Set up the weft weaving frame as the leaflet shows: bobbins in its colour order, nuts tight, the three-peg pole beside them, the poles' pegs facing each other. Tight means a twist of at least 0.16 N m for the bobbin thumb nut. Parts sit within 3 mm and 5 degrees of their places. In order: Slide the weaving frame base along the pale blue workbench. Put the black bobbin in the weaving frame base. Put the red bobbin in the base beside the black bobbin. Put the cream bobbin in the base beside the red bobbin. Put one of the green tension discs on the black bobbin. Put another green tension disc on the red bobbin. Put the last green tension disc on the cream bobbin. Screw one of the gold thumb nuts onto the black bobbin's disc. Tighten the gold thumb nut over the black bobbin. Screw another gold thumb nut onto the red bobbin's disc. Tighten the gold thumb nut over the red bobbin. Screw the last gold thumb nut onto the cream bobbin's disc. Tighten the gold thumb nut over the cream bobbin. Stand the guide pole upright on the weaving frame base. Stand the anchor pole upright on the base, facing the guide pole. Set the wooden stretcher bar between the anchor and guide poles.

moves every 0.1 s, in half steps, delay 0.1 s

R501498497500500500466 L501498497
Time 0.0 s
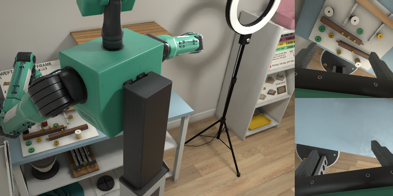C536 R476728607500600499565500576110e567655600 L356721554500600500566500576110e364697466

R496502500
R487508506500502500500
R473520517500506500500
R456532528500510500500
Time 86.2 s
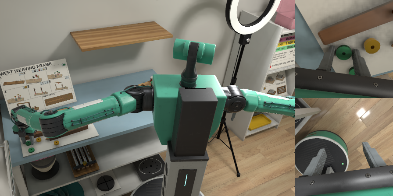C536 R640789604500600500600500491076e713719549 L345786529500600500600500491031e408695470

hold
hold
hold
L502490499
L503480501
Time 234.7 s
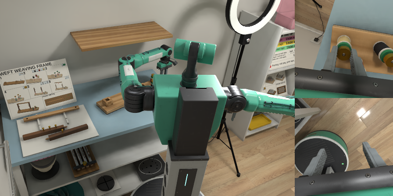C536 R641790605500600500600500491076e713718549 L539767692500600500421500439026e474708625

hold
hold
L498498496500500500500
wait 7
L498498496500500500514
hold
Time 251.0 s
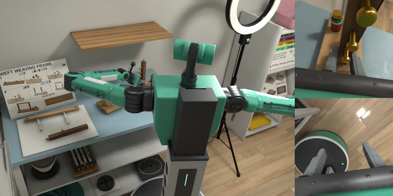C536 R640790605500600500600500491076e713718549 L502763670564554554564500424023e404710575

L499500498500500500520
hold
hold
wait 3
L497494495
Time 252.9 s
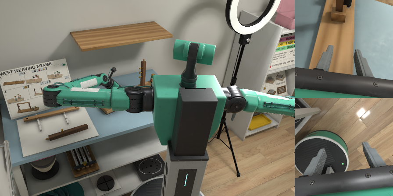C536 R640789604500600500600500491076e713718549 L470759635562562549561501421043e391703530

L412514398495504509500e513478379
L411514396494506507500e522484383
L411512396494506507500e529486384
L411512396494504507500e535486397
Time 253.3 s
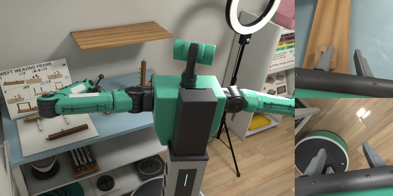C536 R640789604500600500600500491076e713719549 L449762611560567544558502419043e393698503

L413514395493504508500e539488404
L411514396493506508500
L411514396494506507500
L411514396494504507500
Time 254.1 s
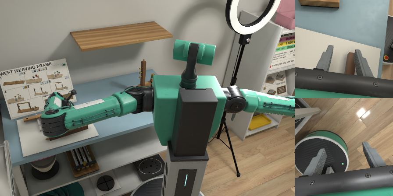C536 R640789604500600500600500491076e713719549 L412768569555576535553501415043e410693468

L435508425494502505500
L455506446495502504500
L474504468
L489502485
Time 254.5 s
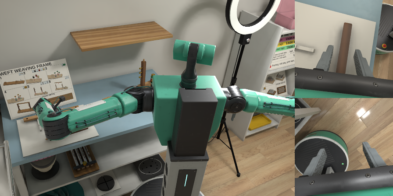C536 R640789604500600500600500491076e713719549 L400769555553579532551501414043e414692463

hold
hold
hold
L502508499
L502518499
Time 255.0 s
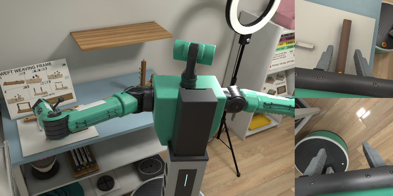C536 R640789604500600500600500491076e713719549 L399770554553579532551500414043e414692463

L502536499500502500500
L502550499
L502554499
L501546497
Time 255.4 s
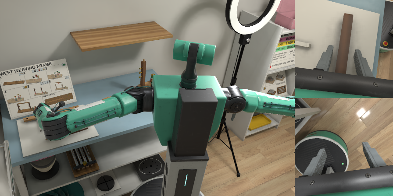C536 R640789604500600500600500491076e713719549 L399778554553579531550500413043e413694465

L501530497
L500514500
L502504499
hold
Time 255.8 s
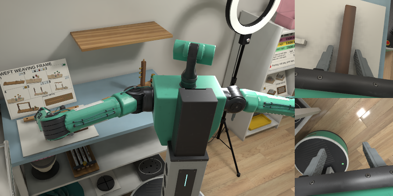C536 R640789604500600500600500491076e713719549 L399784554553579531550500413043e411696467

hold
L499498498500500500460
L499500498500500500460
L500500500500500500469
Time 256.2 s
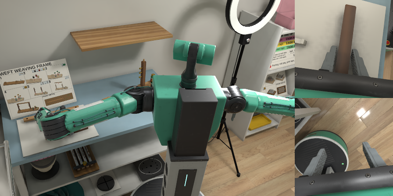C536 R640789604500600500600500491076e713719549 L399784554553579531550500413023e411696467

hold
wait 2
L502492499
L502482499
L505464502499500503500
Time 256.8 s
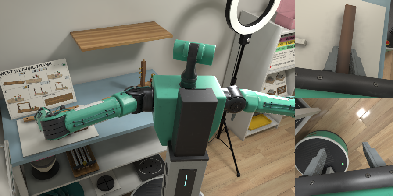C536 R640789604500600500600500491076e713719549 L399783554553579531550500414023e411696467

L511446504497500508500
L520426510492498515500
L528412518488498521500e519454484
L539400526487498528500e522448485
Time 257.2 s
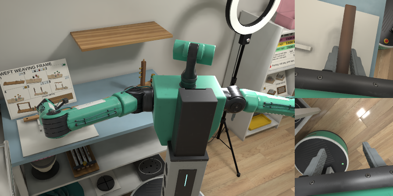C536 R640789604500600500600500491076e713719549 L402771556546584528551500414023e414690464

L543396530485498534500e517442494
L546394531483498535500e509444505
L546392531481498535500e500446518
L546396531481496535500e490454529
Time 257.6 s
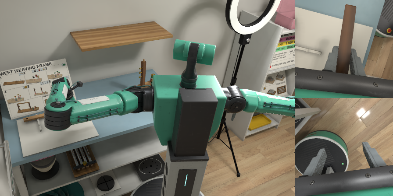C536 R640789604500600500600500491076e713719549 L411749562523596518552504415023e417678463

L547400533481496535500e477462544
L548418537480494536500
L552440544477492535500
L546468549474492530500
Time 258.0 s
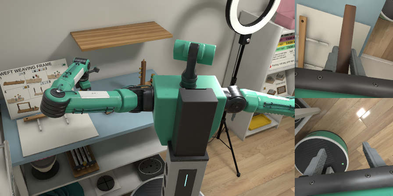C536 R640789604500600500600500491076e713719549 L421730569495600504554506416023e413669472

L540488552475492527500
L534496548476492525500e421574664
L525498534484496517500e444580629
L513498518491498509500e470566581
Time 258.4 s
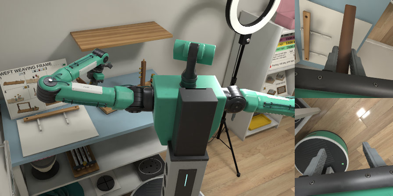C536 R640790605500600500600500491076e713719549 L429727580475596487557504418023e397675503

L508498507494498507500e482546551
L507498506496498506500e488538544
L503500507494498505500e493514537
L504500509494498505500e499486531
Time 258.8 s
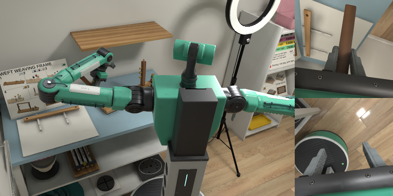C536 R640789604500600500600500491076e713719549 L430727582470594483558503419023e392685517

L508500512494498505500e502472532
L510498511495500504500e506464531
L509498509495500504500e509450524
L507496510496498506500
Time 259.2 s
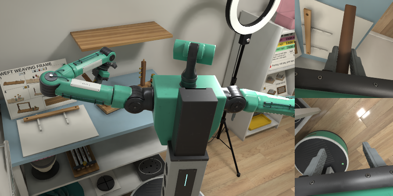C536 R640789605500600500600500491076e713719549 L432727585467592478559502419023e393681523

L510498511496498506500
L510498511495500504500
L508498512495500504500
L507498510495498504500
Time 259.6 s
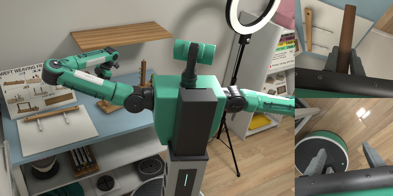C536 R640790605500600500600500491076e713719549 L433727587463589474560502420023e396668528

L510498515493498508500
L518496533486498518500
L530494554477496526500
L540494565474496530500
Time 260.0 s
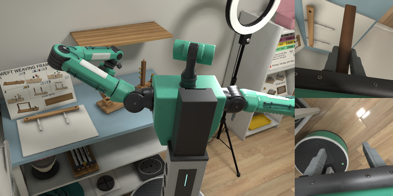C536 R640789604500600500600500491076e713719549 L436727593455583466561501421023e403654540

L540494565474496530500
L532494553479496526500e576484623
L521494534486496518500e548504581
L510496517492498511500
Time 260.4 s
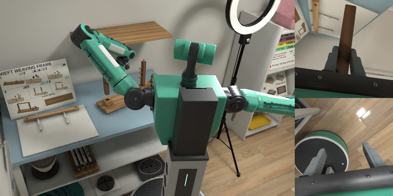C536 R641790605500600500600500491076e713719549 L443726605442566452563500423023e423641571

L503498505
hold
hold
hold
hold
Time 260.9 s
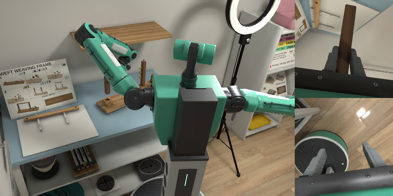C536 R640790605500600500600500491076e713718549 L445726608439561449564500423023e427641577

hold
hold
L498498496
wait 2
L499498498
L499500503
L498508510
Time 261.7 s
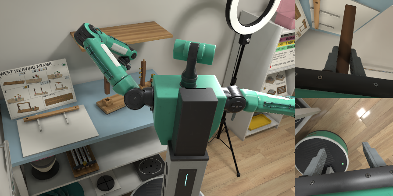C536 R640790605500600500600500491076e713718549 L445726608439561449564500423023e427641576

L495520522
L490534540
L490544549
L493550545
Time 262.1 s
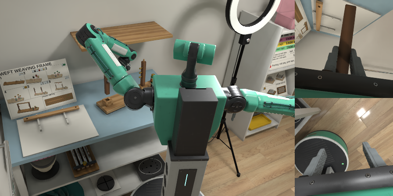C536 R640790604500600500600500491076e713718549 L444729611439561449564500423023e429643581

L495550531
L495546513
L498540501
L499534498
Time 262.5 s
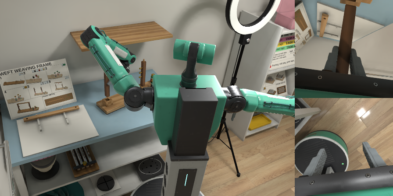C536 R640790605500600500600500491076e713718549 L443739620439561449564500423023e432649590

L499528498
L499522498
L499514498
L499506498
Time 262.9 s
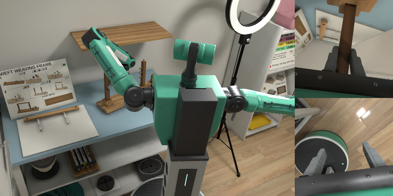C536 R640790605500600500600500491076e713718549 L443747620439561449564500423023e432653592

L499502498
hold
L499500498
hold
hold
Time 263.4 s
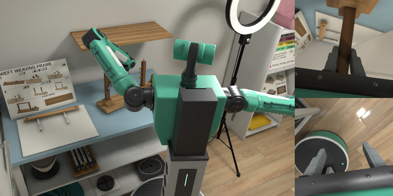C536 R640790605500600500600500491076e713718549 L443748620439561449564500423023e432653593

L499508498
L499518498
L499528498e497524512
L499532498e487536510
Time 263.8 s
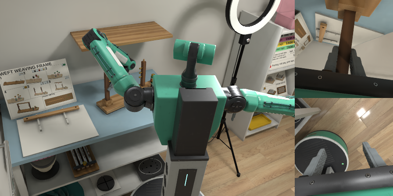C536 R640790605500600500600500491076e713718549 L443751620439561449564500423023e432654594

L499528498e484536508
L499518498e484528503
hold
hold
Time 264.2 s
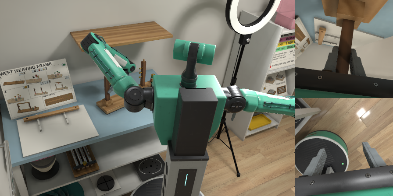C536 R640789605500600500600500491076e713718549 L443756620439561449564500423023e429661595

L497504499501500497500
hold
L499500498500500500500
hold
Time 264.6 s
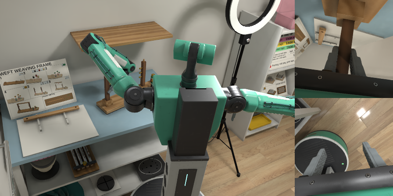C536 R641790604500600500600500491076e713718549 L443756620439561449564500423023e429661595

hold
hold
L499498498
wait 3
L499498498500500500521
hold
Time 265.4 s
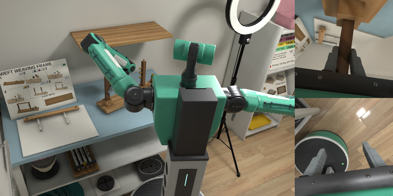C536 R640790605500600500600500491076e713718549 L443756620439561449564500423023e429661595

hold
hold
hold
hold
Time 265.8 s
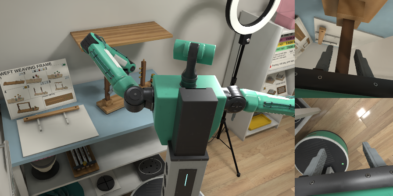C536 R640790605500600500600500491076e713718549 L443755620439561449564500423044e429661595

L502496499
L505490502502500499500
L510476506
L514462511
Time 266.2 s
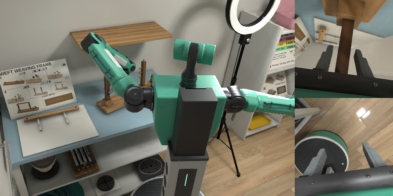C536 R640790605500600500600500491076e713718549 L443755621439561449564500423044e430661595

L521446517
L527438516501500497500
L531440501506500493500
L532448478511500486503
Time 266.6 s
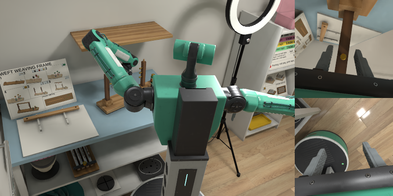C536 R640790605500600500600500491076e713718549 L447746624439561450564500423044e432655594

L536458450520500477500
L540468426526500470500e434484412
L539478410529498464500e417502391
L530486406530498461500e408522376
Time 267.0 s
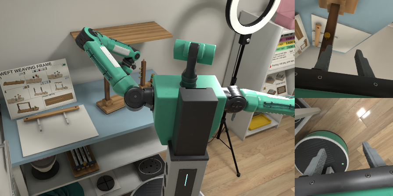C536 R641790605500600500600500491076e713718549 L456736615450576459564500423047e424649581

L505494418528500465500e408546371
L475500434524500471500e409576369
L438512459517500476500
L407520478512500483500
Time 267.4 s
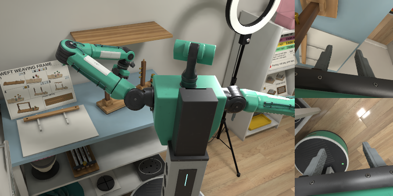C536 R641790604500600500600500491076e713718549 L457734598471593477564500423047e404658554

L388524487509502487500
L380526491508504489500
L377528492507504492500
L378526494507502492500e502658430
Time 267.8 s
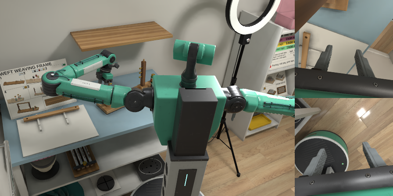C536 R640789605500600500600500491076e713719549 L436739595483597485562499422047e391690528

L378526494507502492500e515626442
L377526492506502493500e516586446
L379528491507504492500e514544451
L379528491508504489500e510510451
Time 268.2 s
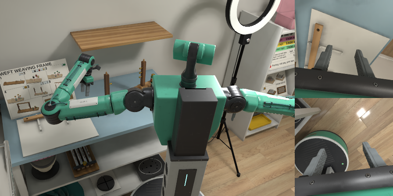C536 R640789605500600500600500491076e713719549 L411745595491599491561498421047e393719515

L380530491513506485500e510504455
L384536489517508479500e510514466
L391544485519508471500
L396548485523510465500
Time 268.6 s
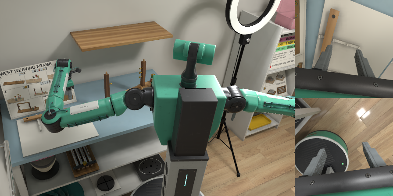C536 R640790604500600500600500491076e713719549 L386752593504600499557497418047e396722505

L399550484526512461500
L403550482528512462500
L414544483526510466500
L430536487522508472500
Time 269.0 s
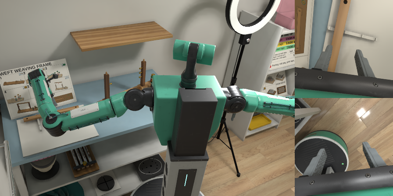C536 R640789605500600500600500491076e713719549 L365763590533593515549497413047e397727505

L449522491516506482500
L468510493511502490500
L485500496
hold
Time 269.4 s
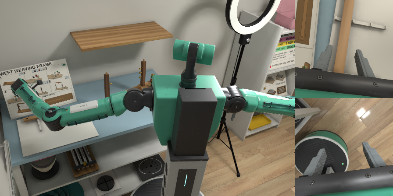C536 R640789605500600500600500491076e713719549 L354769589549584524545499411047e395723512

hold
hold
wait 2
L504496500
Le497492499
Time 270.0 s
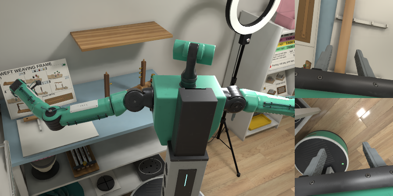C536 R640789604500600500600500491076e713719549 L353769589548584524545500411047e395723512

hold
hold
hold
L497502495
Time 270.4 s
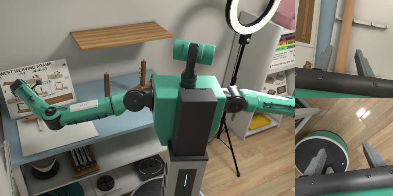C536 R640789604500600500600500491076e713719549 L353769589548584524545500411047e394722512

L491508491
L483518488
L478526486
L480538485
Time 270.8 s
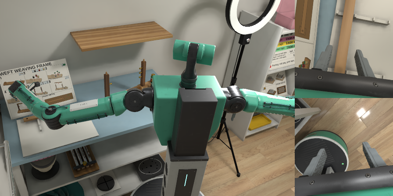C536 R640789604500600500600500491076e713719549 L350772587548584524545500411047e394722513

L483546488
L492544493
L499534498
L502522499
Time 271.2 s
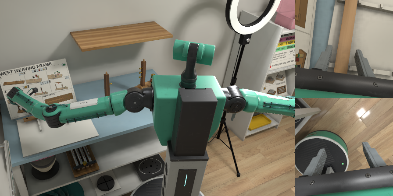C536 R640789605500600500600500491076e713719549 L347782585549584524545500411047e394722516

L501510497
L501502497
hold
L502498499500500500460
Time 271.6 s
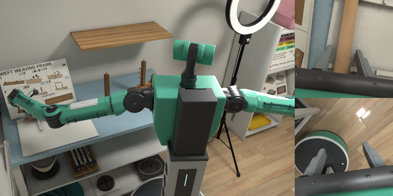C536 R640789604500600500600500491076e713719549 L347784585549584524545500411047e394724516

L502498499500500500460
L502496499500500500463
hold
hold
hold
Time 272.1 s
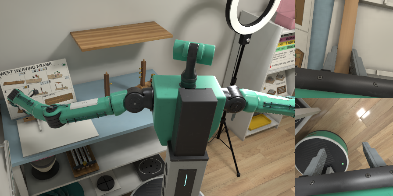C536 R640789605500600500600500491076e713719549 L347784586549584524545500411027e394724517

L504490498
L505482497
L516468497
L531458494e503498465
L554446492499498498500
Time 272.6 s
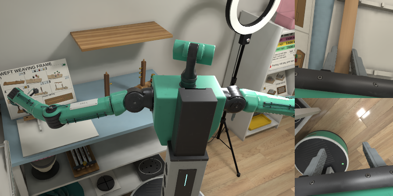C536 R640789605500600500600500491076e713719549 L348781586548584524545500411027e394723515

L576440488
L594438484499498498500
L607440482496496497500e532542436
L611442482496496497500e531534443
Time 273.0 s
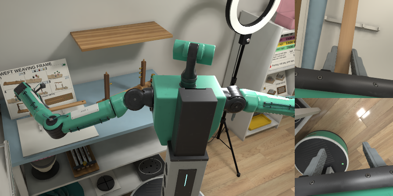C536 R640789604500600500600500491076e713719549 L360771584548585524547499412027e399730501

L615442485496498497500e529530453
L614442492497498495500e524526466
L613440499497496495500e517518479
L609440510497496495500e509510491
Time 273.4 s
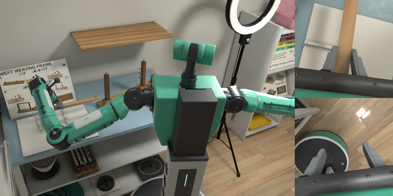C536 R640789604500600500600500491076e713719549 L383759580547585524549497413027e405736490

L607438520497496495500e498500505
L606436532497496495500e488490517
L607434538497496495500e481482525
L605434543498496496500e475474532
